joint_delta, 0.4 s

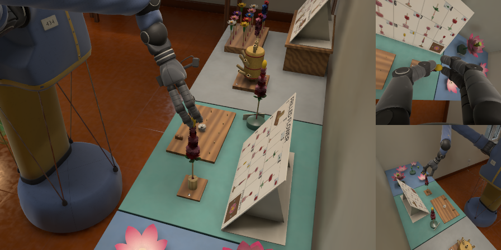R joints 129 38 -126 115 -71 -16 -130, 845 -287 298, 58 -23 -78, 24 -87 43, 9, tips 0 -16 176, 15 14 177, -15 17 178. Torso joints 569. Camera 1182 -1127 981, -31 72 -62, 92 40 1

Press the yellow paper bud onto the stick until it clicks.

R500500500500500500500508t500495500i500505500m500504500
